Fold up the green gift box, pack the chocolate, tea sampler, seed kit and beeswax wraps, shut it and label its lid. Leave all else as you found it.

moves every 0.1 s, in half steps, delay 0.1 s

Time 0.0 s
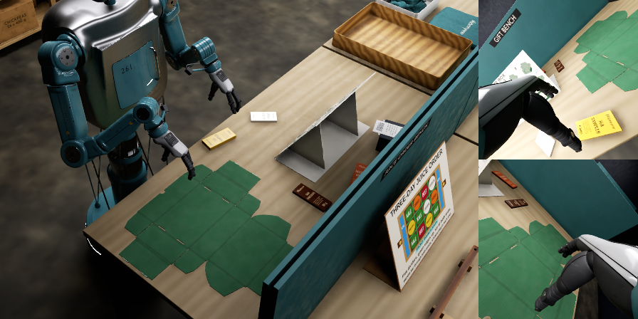C546 R464822552500600500581500442096t515488623i521606624m504606625e384815558 L499831643500600500419500558096t515512623i521394624m504394625e453825710

hold
Lm500502500
Li498500500m500519499
Li496500500m500544485
Li495500500m501555462
Lm502542456
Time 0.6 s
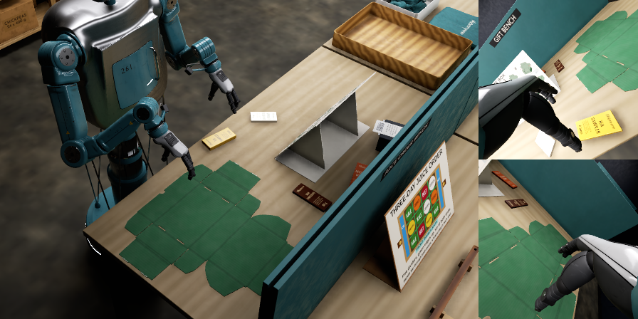C546 R464822552500600500581500442096t515488623i521606624m504606625e384815558 L499831643500600500419500558081t515512623i518394624m504438610e453825710

Li498500500m502519468
Lm501505486
Lm500501493
Lm500500495
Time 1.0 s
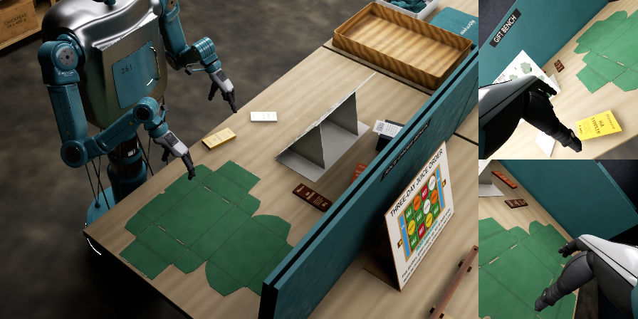C546 R464822552500600500581500442096t515488623i521606624m504606625e384815558 L499831643500600500419500558072t515512623i516395624m506457577e453825710

Rm500498500 Lm500500497
Ri498500500m500481499
Ri496500500m500456485
Ri495500500m501445462
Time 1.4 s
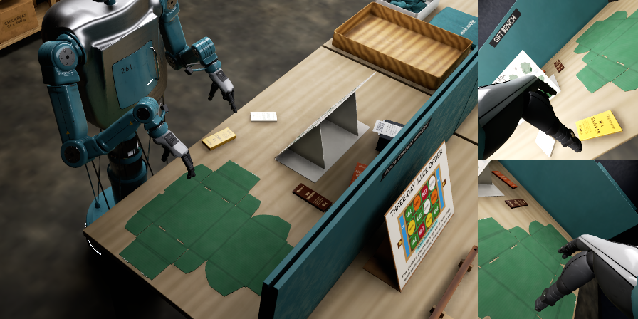C546 R464822552500600500581500442092t515488623i519605624m504585623e384815558 L499831643500600500419500558072t515512623i516394624m506457575e453825710

Rm502458456
Ri498500500m502481468
Rm501495486
Rm501499493
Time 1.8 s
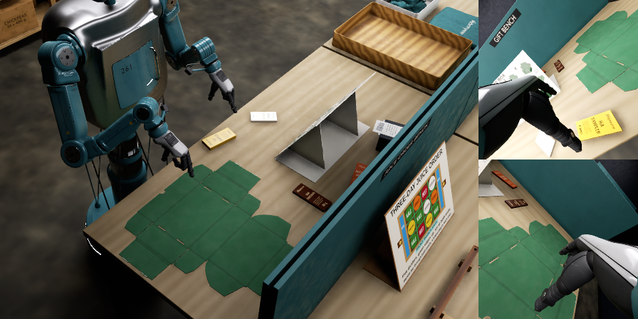C546 R464822552500600500581500442072t515488623i516605624m506544579e384815558 L499831643500600500419500558072t515512623i516394624m506457575e453825710

Ri499499500m500500495
R502510500498490498500t500506501i499494501m500500497 L505508497500510498500t500494501i499506501
R504524501495476497500t500511501i500489501 L516518491499524494500t500489501i499511501
R506532501493466495500t500512501i500486498 L522526487498534492500t500489501i500511501
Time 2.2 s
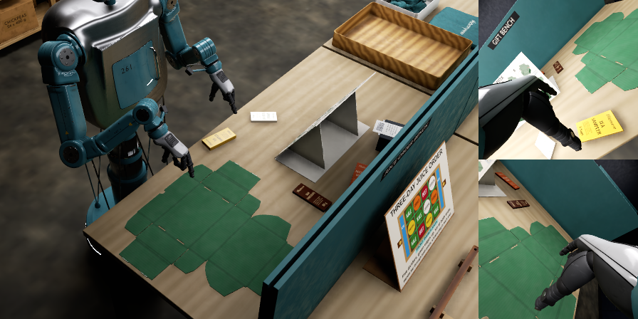C546 R464825552501600498586498449063t515493624i515599625m506544575e381815558 L500833642502600500424502565063t515507624i515401625m506457575e454824712

R506534501493462495500t500511499i500487493 L522526487498536490500t500489499i500512495
R506534501493462495500t500511493i500487485 L522526486498538490500t500489494i500513488
R506534501493464495500t500512486i501488485 L522526486498538492500t500488487i501514483
R506534499493464495500t500511484i500496492 L522526487498536492500t500489484i501509487
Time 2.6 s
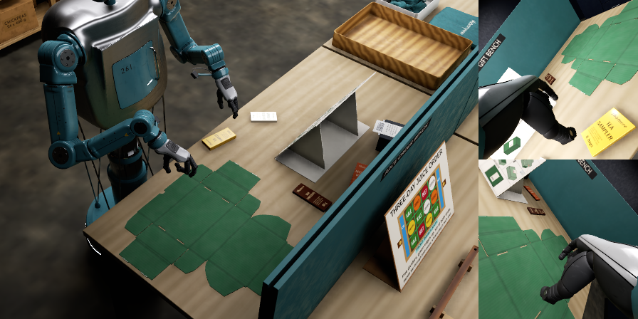C546 R466832551506600493597493475038t516509618i516579611m506544575e374814555 L505839639508600497445507584038t516491619i515419614m506457575e459821719

R504532499493462495500t500504491i501497496 L520524490496536491500t500495490i501503493
R504532501491462496500t500503496i500501500 L520524488496538491500t500495493i500501498
R506532501493464495500t500506499i501494498m500500498 L522524487498538492500t500497498i500502499m500500499
R506532499493464495500t500502498i500499499m500500499 L522524487498536492500t501492498i501507498m500500497
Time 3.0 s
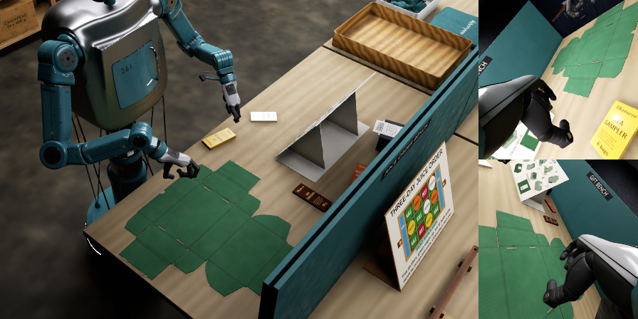C546 R467839551511599490599489503030t516516609i516577608m506544574e369812552 L510844636513599493471511595029t516483607i516423607m506457574e467817724

R506530499493464495500t501506498i501494498m500500499 L520524488498536490500t500498499i500502500m500500499
R506530501493462493500t501499498i500502500m500500501 L520524490498536490500t500501499i499498501m500500501
R504532501493462495500t500499499 L520524490498536492500i499496502
R504532499493464495500 L522524487498538492500t500502500
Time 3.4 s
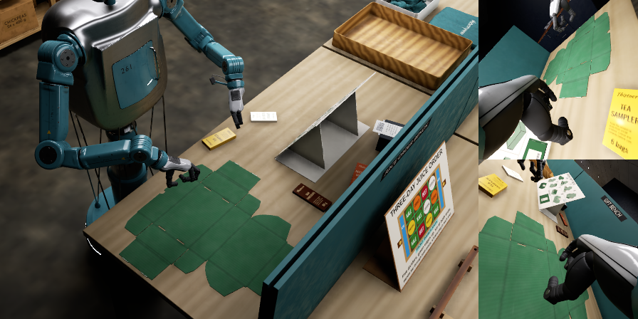C546 R469846552518598488594487531027t517518606i517575607m506544574e367809548 L515849633517598488499513599027t516482606i516424607m506457574e475812725

R505532497493464495500 L522524487498538490500e530490486
R506532499491462496500 L522526487496536491500
R506532499491462496500 L520526488498536492500
R506532499493462495500 L522524489498538492500
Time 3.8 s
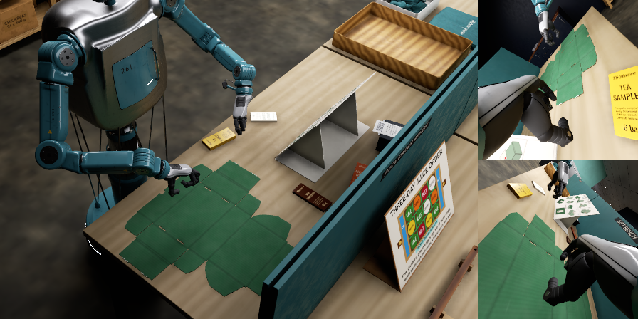C546 R470853551524596488581486557028t516517606i516576607m506544574e369806545 L520855630519596481527514595028t516483606i516424608m506456574e481810721

R506534501493462495500 L524526487498538490500
R506534501491464496500 L524528485498538490500
R506534501491464496500 L524526487498538490500
R504526499495472497500 L516518491498528492500
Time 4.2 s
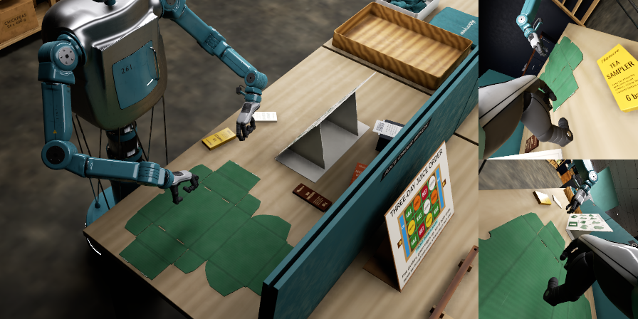C546 R472860551531595490562488577028t516517606i516576607m506544574e375806545 L525860627519595474553513584028t516483606i516424608m506456574e487809712

R502512500498486498500 L507508495
hold
hold
hold
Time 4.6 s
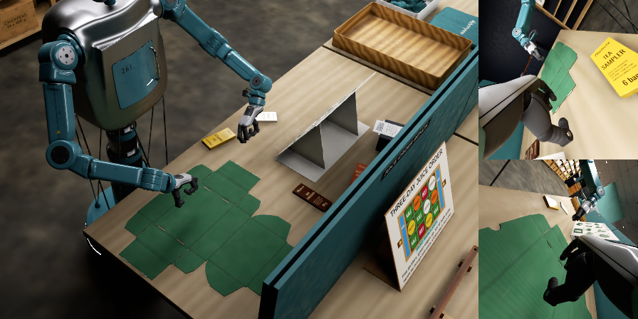C546 R472862551532594491557488581028t516517606i516576607m506544574e377806545 L526861626519594472558512581028t516483606i516424608m506456574e488809710

B498496499
B494485497
B488472494
B482460491
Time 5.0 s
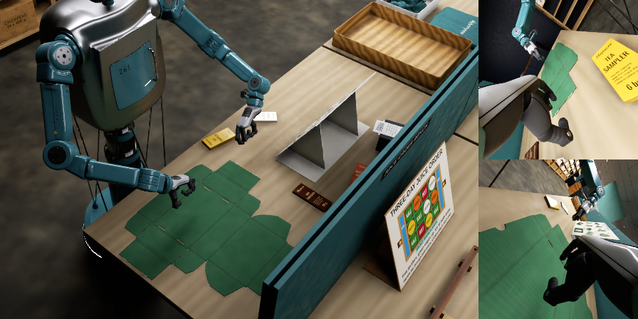C546 R466862547531594491558489581028t516517606i516577607m506544574e370806542 L520862622519594472559512580028t516483606i516424608m506456574e483809706

B478452489
L498500500 B477449489
B479451489
B481457490
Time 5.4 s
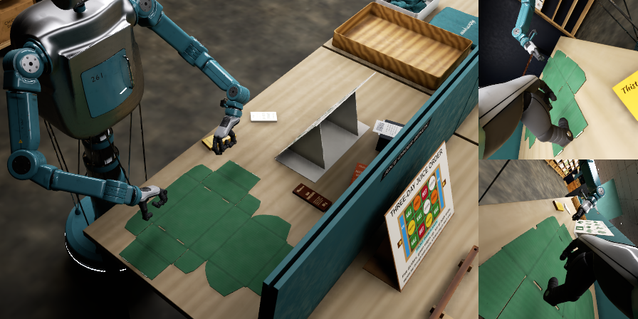C546 R441862532532594490561488579028t516517606i516577607m506544574e345806531 L497861605518594472561512578028t516483606i516424608m506456574e464809691

B485466492
B491479495
hold
hold
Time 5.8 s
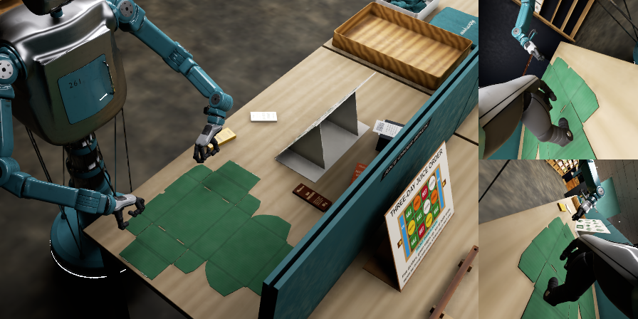C546 R428862526532594489562488577028t516517606i516577607m506544574e333806526 L487861597518594472563511577028t516483606i516424608m506456574e454809684

hold
hold
hold
hold
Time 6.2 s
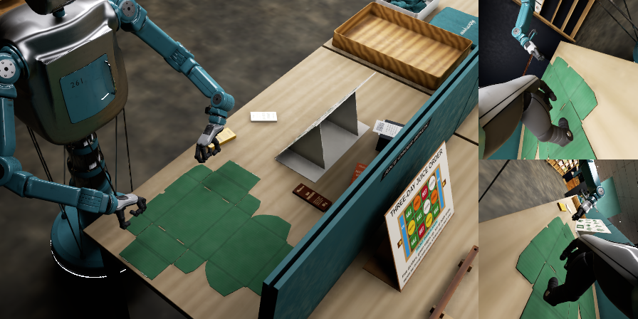C546 R429862526531594489562488578028t516517606i516577607m506544574e334806526 L488861598518594472563512577028t516483606i516424608m506456574e455809684

hold
R500502500 L500502500
R500512500e502520508 L500512500e498514498
R500526500e502540512 L500526500e495530497
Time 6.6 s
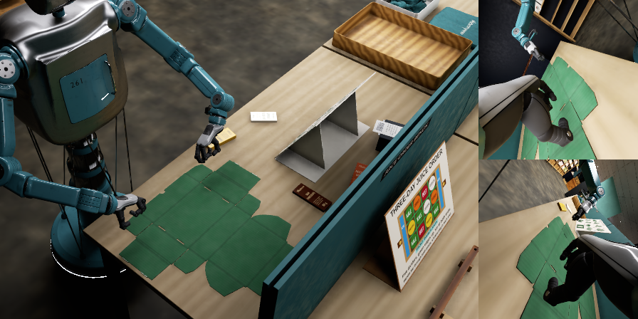C546 R430863526531594489562488578028t516517606i516577607m506544574e334808527 L488863598518594471563512577028t516483606i516424608m506456574e455810684

R500532502e500546512 L500532500e498538498
R500522500e500536508 L502522500e498530500
Re501518506 L500506500
hold
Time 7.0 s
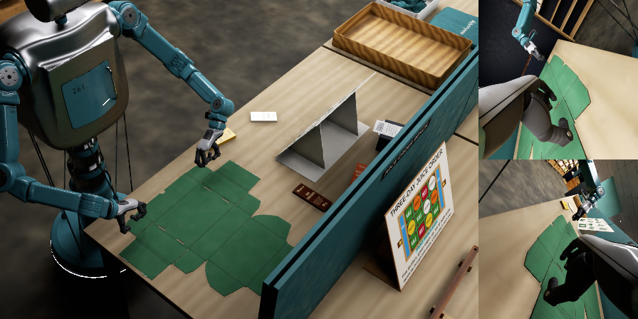C546 R430867526531594489562488578028t516517606i516577607m506544574e334815529 L488867598517594471563512577028t516483606i516424608m506456574e454816684

hold
hold
hold
R500500500
Re506516519
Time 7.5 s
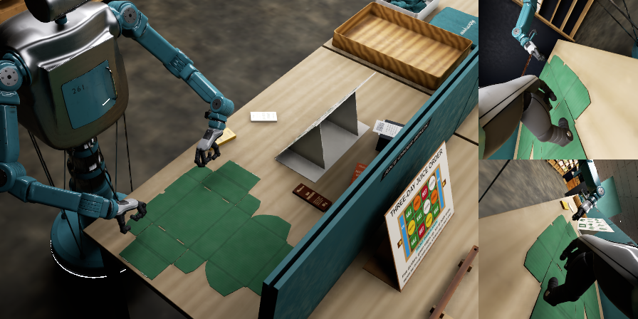C546 R430867526531594489562488578028t516517606i516577607m506544574e334815529 L488867598518594471563512577028t516483606i516424608m506456574e454816684

Re509530537
Re513532542
Re516528542
Re519524543
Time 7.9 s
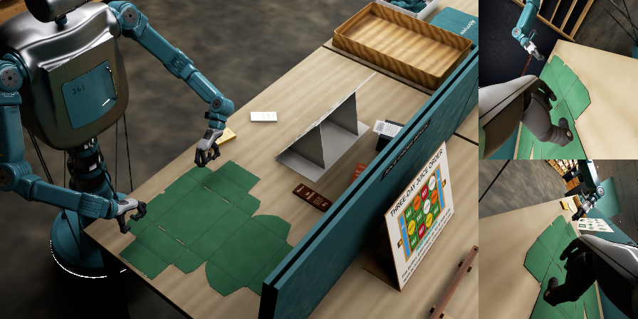C546 R430867526532594489562488578028t516517606i516577607m506544574e337821537 L488867598518594471563512577028t516483606i516424608m506456574e454816684

Re514518532
hold
hold
hold
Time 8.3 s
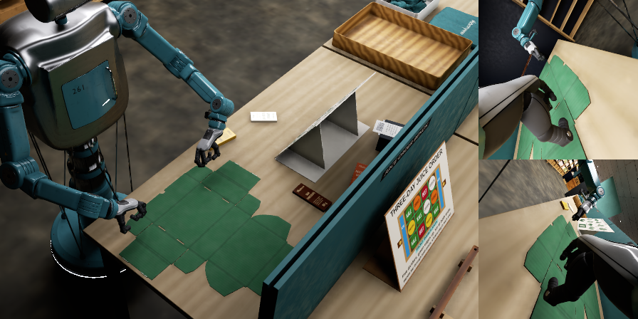C546 R430867526531594489562488578028t516517606i516577607m506544574e339824541 L488867598518594471563512577028t516483606i516424608m506456574e454816684

hold
R500526502 L497526496
R500548502 L492548491
R500548502 L492548491
R500532500 L495534495502500500500
